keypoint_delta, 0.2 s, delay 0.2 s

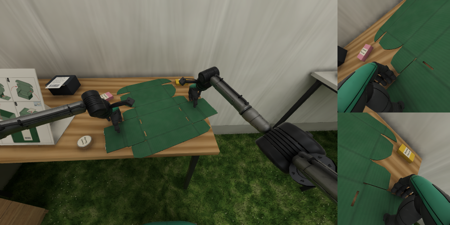R 137 463 540, 3 99 -11, -13 11 98, 51, tips 15 14 124, 21 80 125, 4 80 125, -12 80 122, -28 82 109. L -229 463 374, 3 99 -11, 25 -11 -96, 52, tips 15 -14 124, 21 -81 126, 4 -80 125, -12 -80 122, -27 -82 109. Base. Head -2 36. Camera 1261, 0 71 70, 100 -1 0

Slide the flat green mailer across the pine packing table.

R524503450494499502503499494t500500500i500500500r500500500l500501500 L516503473493499499503500492t500500500i500503500m500499500r500500500 B500500500
